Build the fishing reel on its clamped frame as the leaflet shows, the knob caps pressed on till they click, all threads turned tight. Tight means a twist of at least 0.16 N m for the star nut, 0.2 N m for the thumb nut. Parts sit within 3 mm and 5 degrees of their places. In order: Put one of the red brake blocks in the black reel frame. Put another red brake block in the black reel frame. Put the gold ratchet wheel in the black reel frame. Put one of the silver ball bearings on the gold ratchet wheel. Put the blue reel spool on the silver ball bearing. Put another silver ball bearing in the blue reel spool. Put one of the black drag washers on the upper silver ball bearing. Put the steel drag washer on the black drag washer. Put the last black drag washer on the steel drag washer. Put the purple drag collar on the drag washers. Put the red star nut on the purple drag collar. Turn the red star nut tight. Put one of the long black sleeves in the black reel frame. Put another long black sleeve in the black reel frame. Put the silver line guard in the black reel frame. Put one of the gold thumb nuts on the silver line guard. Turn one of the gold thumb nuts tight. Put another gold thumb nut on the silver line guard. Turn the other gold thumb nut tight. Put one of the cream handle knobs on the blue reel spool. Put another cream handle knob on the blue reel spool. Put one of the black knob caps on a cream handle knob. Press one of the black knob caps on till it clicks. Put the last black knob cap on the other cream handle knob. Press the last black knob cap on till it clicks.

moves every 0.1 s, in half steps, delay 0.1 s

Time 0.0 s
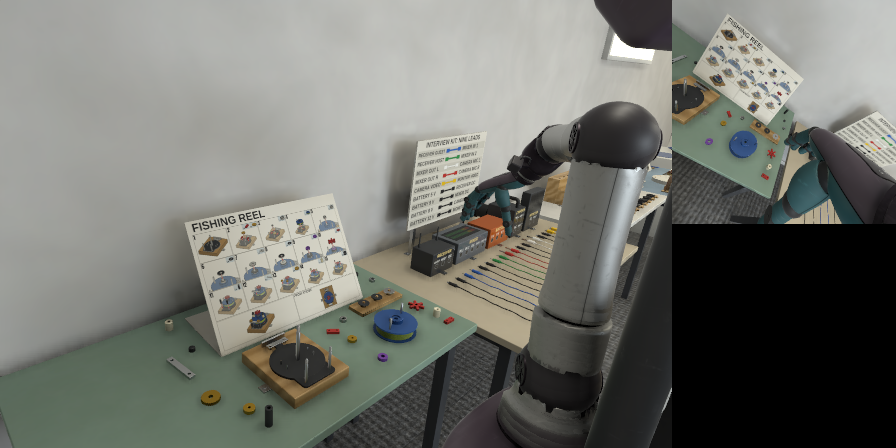C521 R594589497500600500435500576096t515488623i521606624m504606625r487607622l472604602e592523395

hold
R500496498
R500488498e500490500
R502476498e500476500
R502464500e500462502
R502454500e500454500
R500442500e500450498
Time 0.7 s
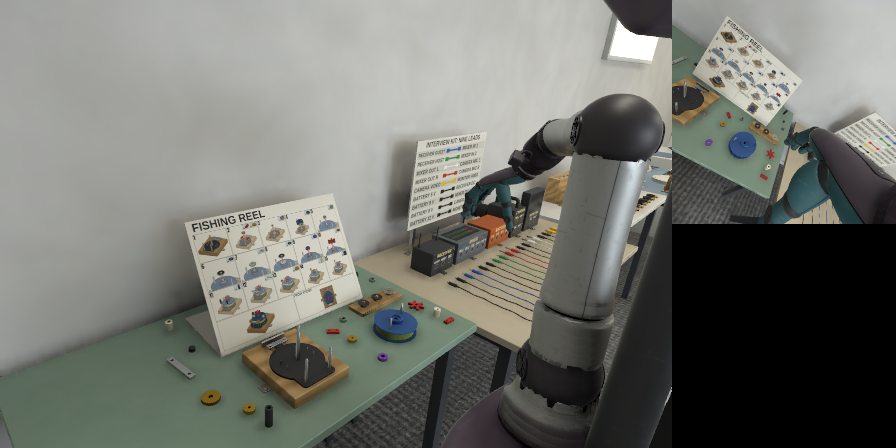C521 R594585497500600500435500576096t515488623i521606624m504606625r487607622l472604602e592517395

R500438498e500448498
R500438498e500448498
R500444498e500448500
R500446498e500448500
R502448498e500448500
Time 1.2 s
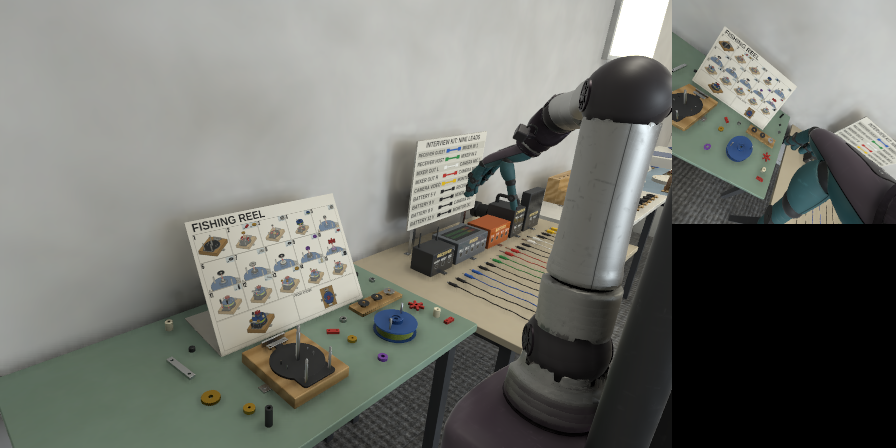C521 R594573497500600500435500576096t515488623i521606624m504606625r487607622l472604602e592508395

R502450500e500448500
R502450500e500448500
R500448500e500448500
R500446498e500448500
R500446498e500448500
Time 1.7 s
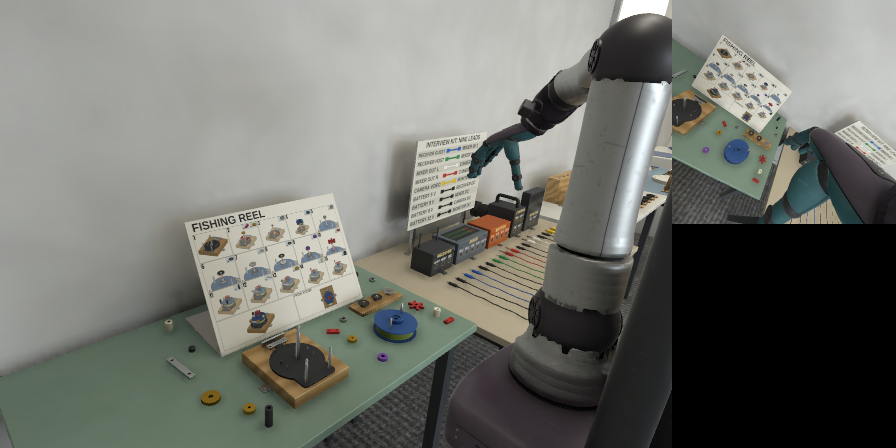C521 R594561497500600500435500576096t515488623i521606624m504606625r487607622l472604602e592496395

R502448498e500448500
R502450498e500448500
R502450498e500448500
R500448500e500448500
R500448500e500448500
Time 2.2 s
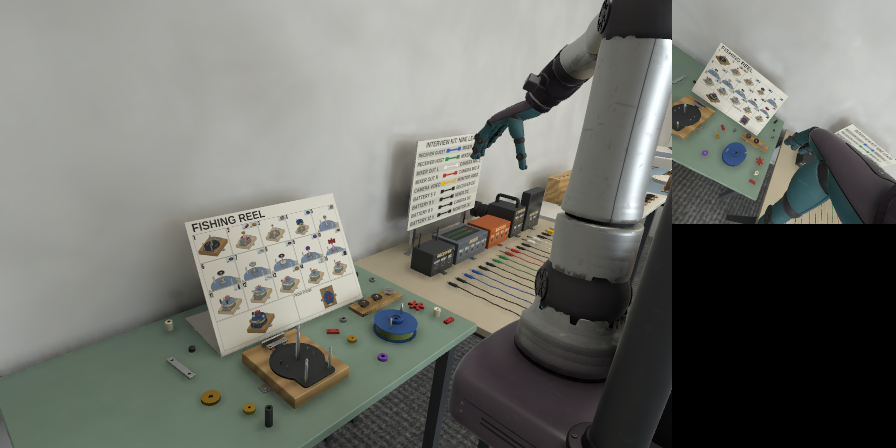C521 R594550497500600500435500576096t515488623i521606624m504606625r487607622l472604602e592485395

R500448500e500448500
R500454498e500448500
R500462498e500450502
R502474498e500464502
hold
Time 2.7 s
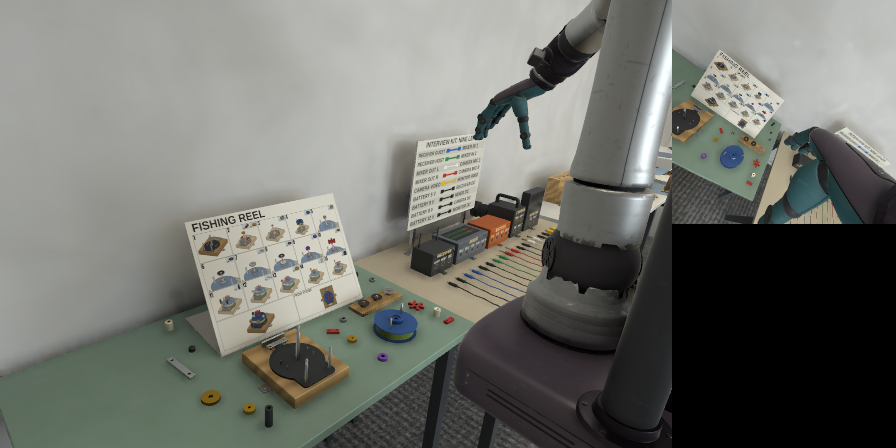C521 R594539497500600500435500576096t515488623i521606624m504606625r487607622l472604602e592472395

R502496498
hold
hold
hold
B502498503
B509491512
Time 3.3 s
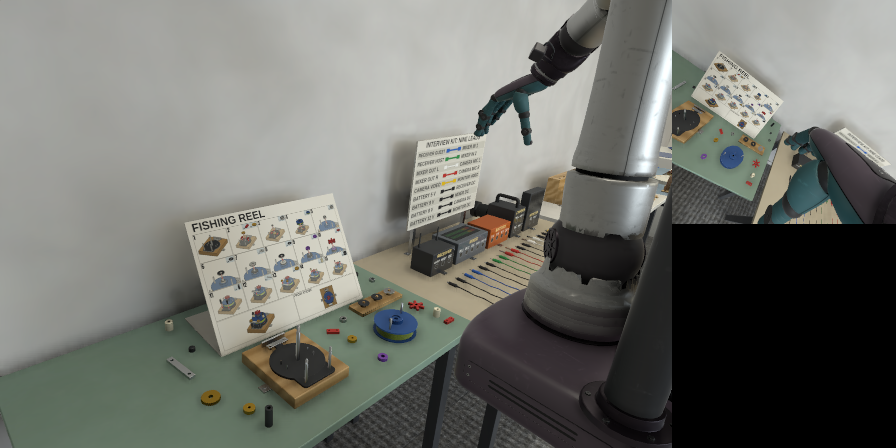C521 R594538497500600500435500576096t515488623i521606624m504606625r487607622l472604602e592471395

B518482524
B528474536
B535467546
B541462553
B545458558
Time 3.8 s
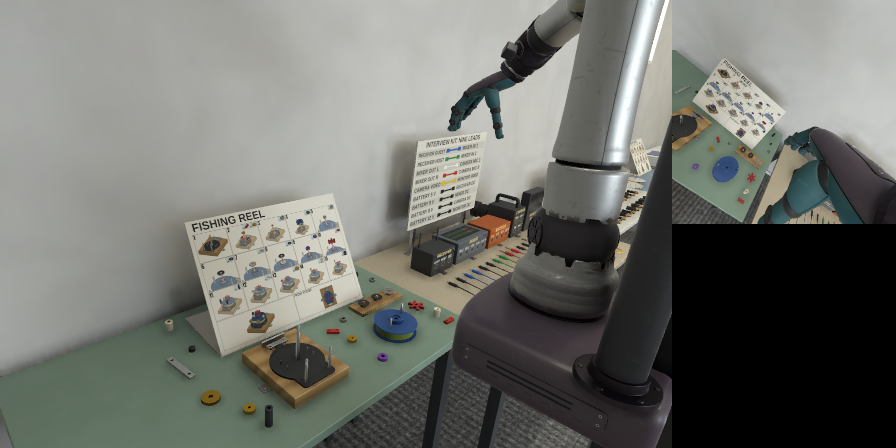C521 R580538513500600500426500568096t515488623i521606624m504606625r487607622l472604602e591471409

B548457561
B548457561
B546459559
B541462554
B535467547
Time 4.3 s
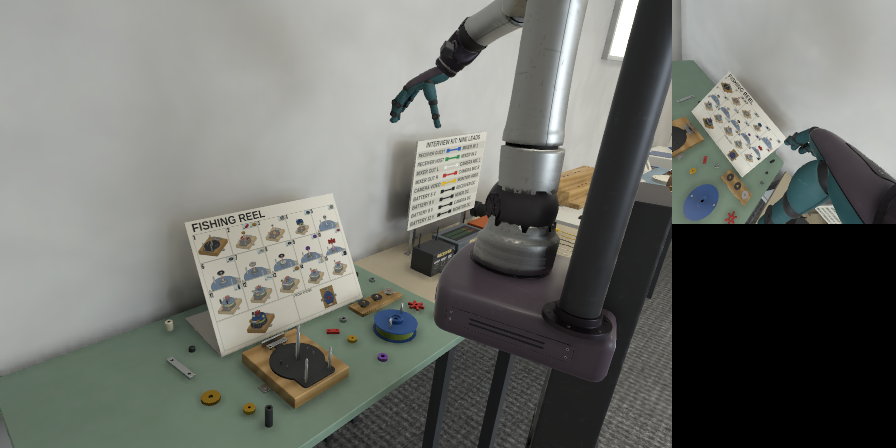C521 R546538542500600500412500548096t515488623i521606624m504606625r487607622l472604602e581471445

B528474537
B520482526
B510490514
hold
hold
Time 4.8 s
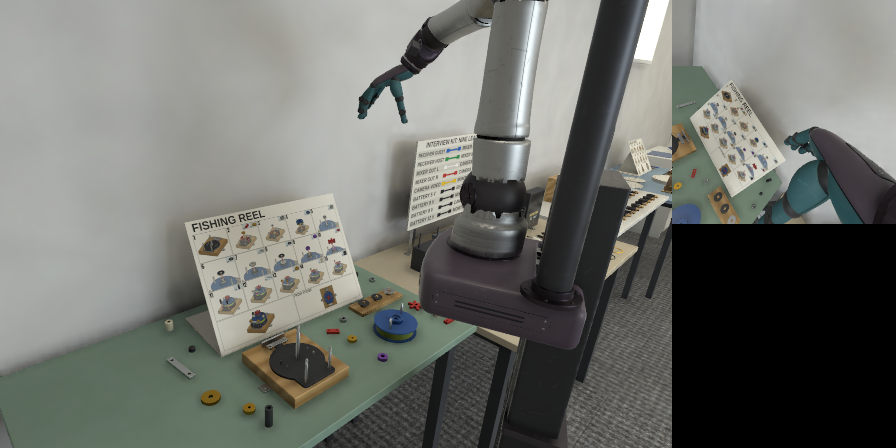C521 R533538549500600500408500540096t515488623i521606624m504606625r487607622l472604602e576471455

hold
hold
hold
hold
hold
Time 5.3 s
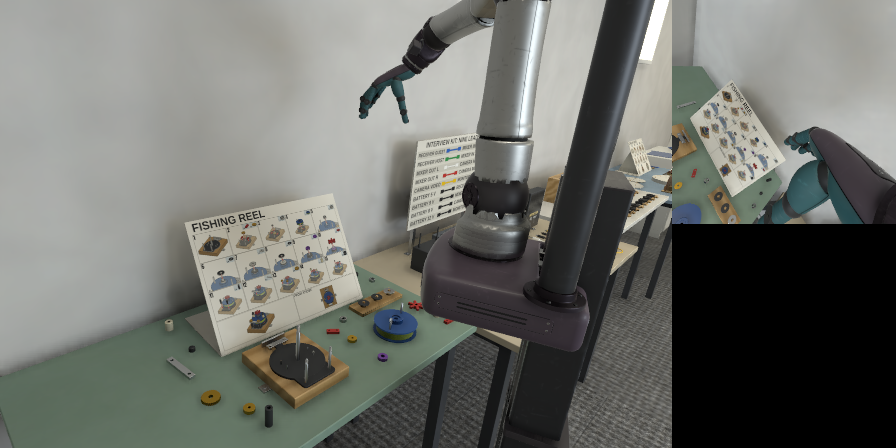C521 R534538549500600500409500541096t515488623i521606624m504606625r487607622l472604602e576471455

hold
Rm500499500
Ri498500500m500485500r500492501l500499501
Ri496500500m500453485r500462496l502480507
Ri495500500m501446465r502438471l505448498
Rm502461454r503449450l507439471
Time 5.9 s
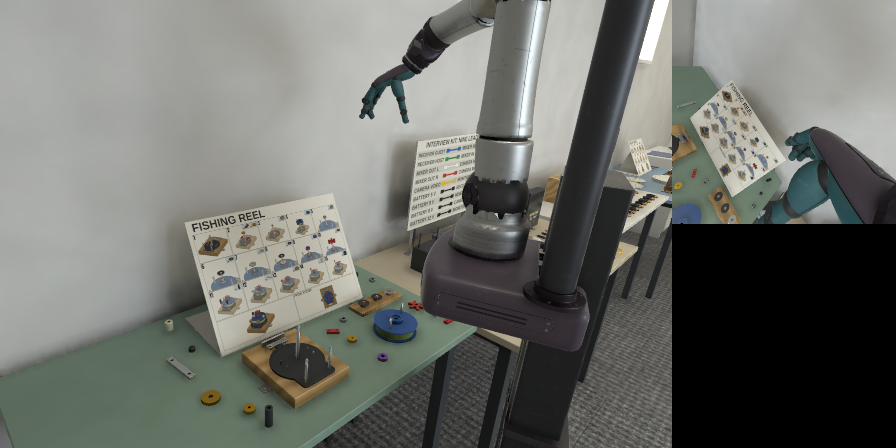C521 R534538549500600500409500541085t515488623i518605624m504570617r487578620l473590608e576471456

Ri498500500m502484466r503477452l505462452
Rl502489465
Rr500500492l500501484
Rr500500498
R500502500
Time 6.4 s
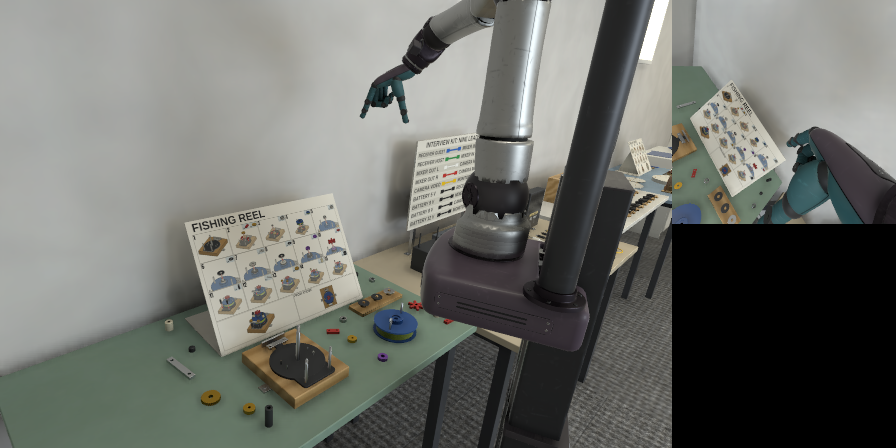C521 R534538549500600500409500541072t515488623i515606624m506543575r490540566l479539561e576471456

R496510502498502498500l500500499
R488528506496506498500
R478552510492512494500
R466576512490516492500
R454598513490522488500
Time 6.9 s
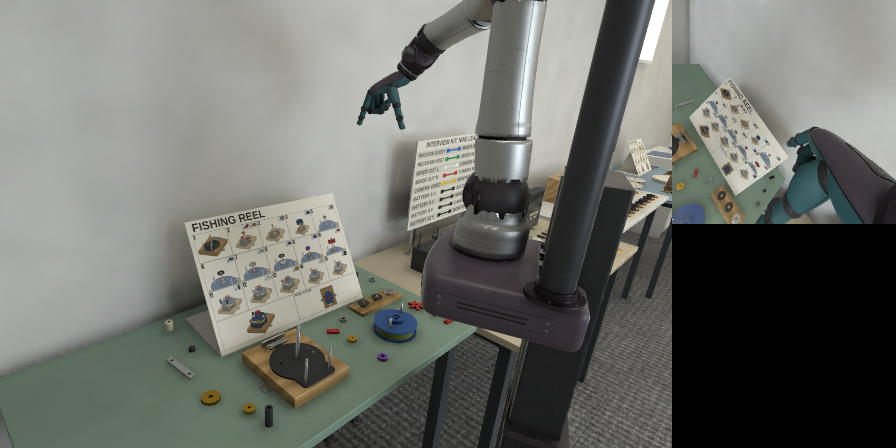C521 R530546550503600496411505546072t515488623i515606624m506543575r490540566l478539560e574471460

R444620509490524486500e457510552
R436640501492526484500e443516555
R430656491496528482500
R428668479500528480500
R426676465504526480500
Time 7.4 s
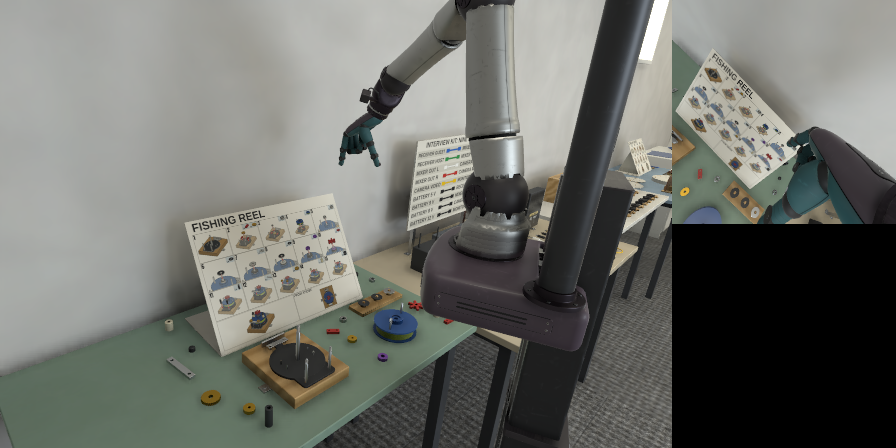C521 R518573551513598488422517560072t515488623i515606624m506543575r490540566l478539560e565474470

R429678451510522484500
R429674435514516488500
R435666421518510492500e376558509
R439656407520504498500e372566493
R447644397522498504500e374572477
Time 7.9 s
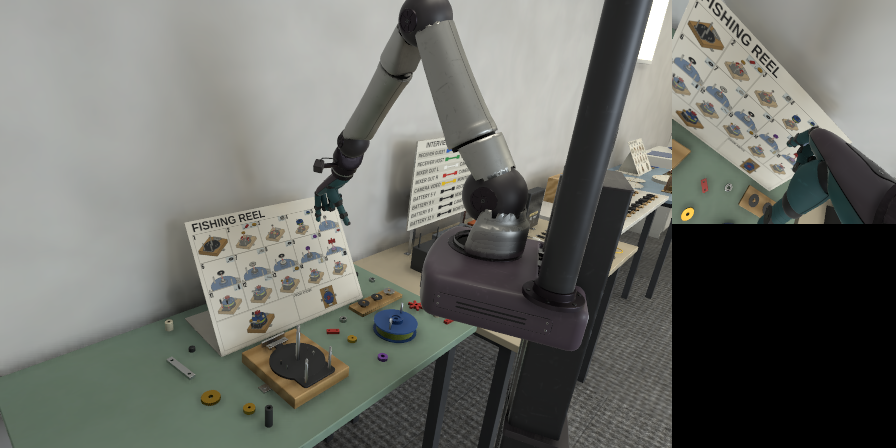C521 R502612539522597493433520572072t515488623i515606624m506543575r490540566l478539560e542484478

R455632390520492508500e376576459
R463616382514486514500e385580445
R471600378508484518500e395582431
R481586378502482520500e409580425
R491572384498482520500e423576423
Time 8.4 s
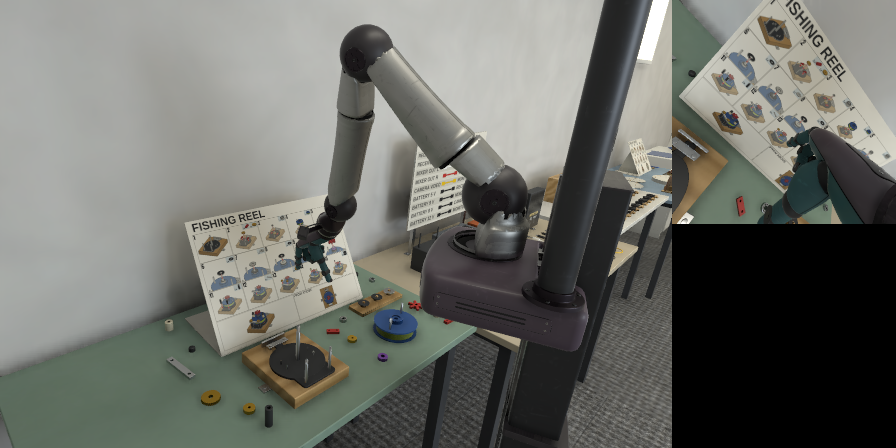C521 R492641511512599506426505567072t515488623i515606624m506543575r490540566l478539560e511504466

R499558392492480518500e439572427
R507546402490482516500e451564429
R511536416490484512500e465556440
R513528432490488510500e473544448
R511518452492492508500e482534462
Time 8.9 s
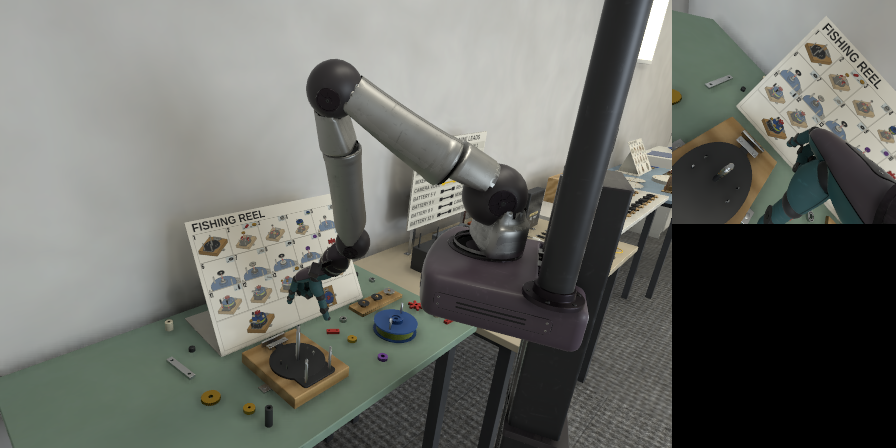C521 R492651490501600501417500556072t515488623i515606624m506543575r490540566l478539560e501518451

R508510470494496504500e490520476
R506504486496498502500e496510490
hold
hold
hold
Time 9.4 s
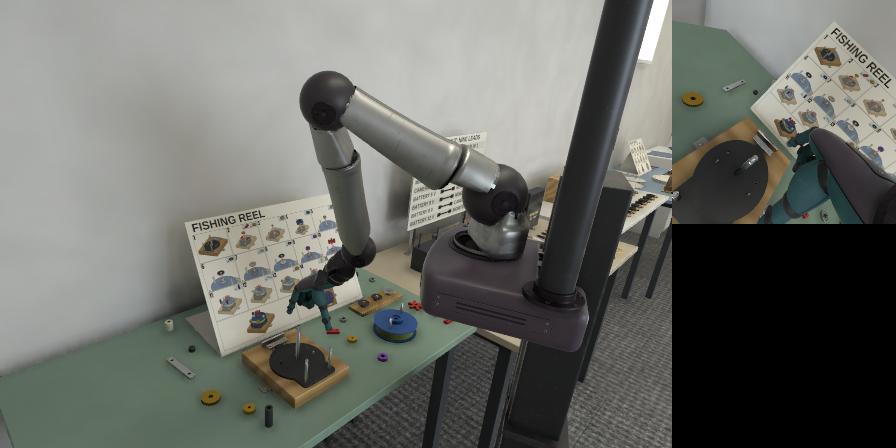C521 R492653486499600498416500554072t515488623i515606624m506543575r490540566l478539560e499520447

hold
hold
hold
R504498502
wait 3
R512512520500488502500t500504501i500496501
R522524542498476502500t500512502i500489502
R533540564496464502500t500512501i500486501
R537546574494458502500t500511499i500487495
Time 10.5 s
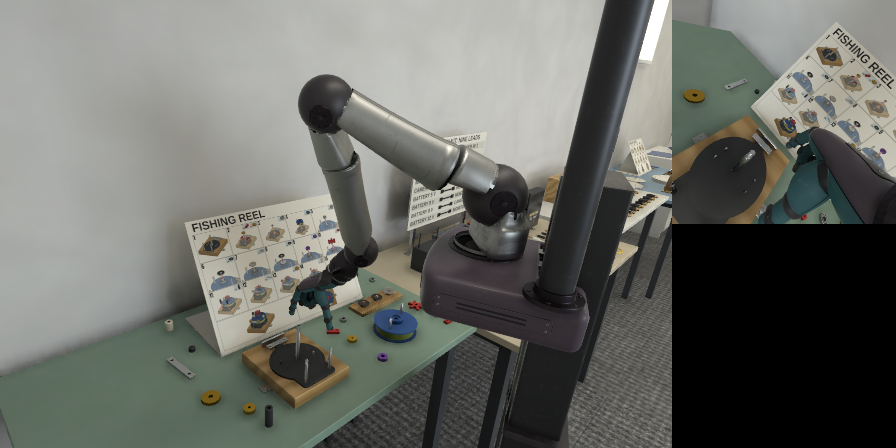C521 R494655490499600497412500547059t515496625i515597626m506543575r490540566l478539560e497525458

R541550576494454502500t500509493i500489489e495580616
R541550576494454502500t500511486i501488483e501584604
R541552576494454502500t501511484i500497492
R541554574494456502500t500505491i500497494
R537556566494458502500t499503497i500498499m500500499
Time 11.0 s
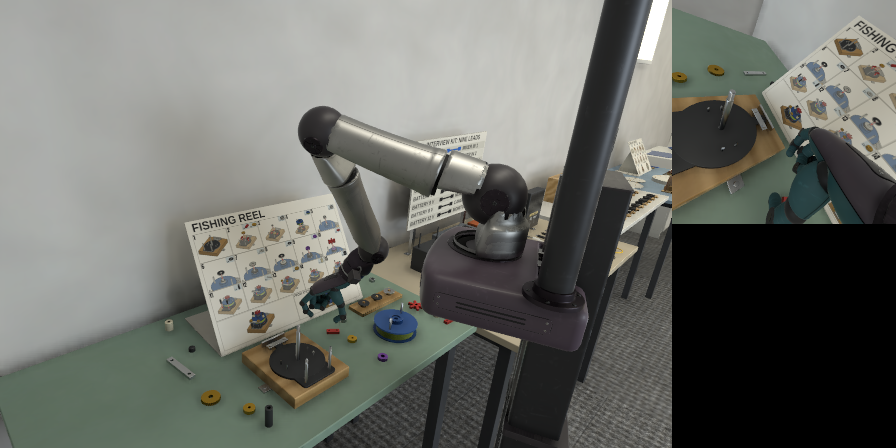C521 R503667507499600493401500514033t516514610i516580611m506543575r490540566l478539560e498543481

R533556556496460502500t500510499i502489497m500500497r500500498l501500498
R522552540498470500500t500504499i500497499m500500499r500500499l501500499
R514544522498480500500t501512495i501490495m500500498r500500498l500500498
R506528510t500496499i499505500m500500502r500500501l500500501
R504512502500496500500t500494500
